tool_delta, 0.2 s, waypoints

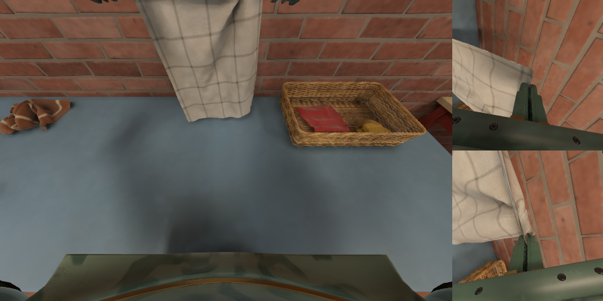R 91 68 471, -19 49 85, 3 -86 50, 3. L -197 66 469, 26 49 83, 1 -86 50, 3. Base. Head 0 56. Camera 498, 0 83 56, 100 0 0

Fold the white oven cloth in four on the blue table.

R498504497502491505498 L502504497503501499497 B500500500
